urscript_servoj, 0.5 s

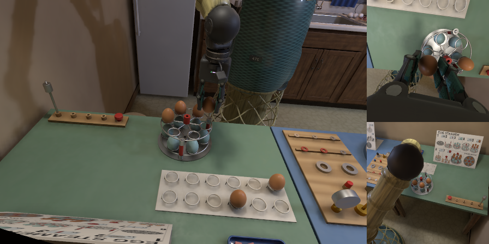R joints 143 18 35 112 -44 -52 41, 661 -73 180, 0 0 -100, 18 -98 0, 41. Torso joints 533. Base. Camera 1211 59 541, -73 -28 -62, -41 91 6
servoj([2.5027, 0.3218, 0.6025, 1.9599, -0.7615, -0.9124, 0.7133])
rq_move(162)
set_torso([0.533])
set_base([0.000, 0.000, 0.0000])

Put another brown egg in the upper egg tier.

servoj([2.4894, 0.3133, 0.5916, 1.9657, -0.7688, -0.8892, 0.7198])
rq_move(166)
set_base([0.000, 0.000, -0.0001])
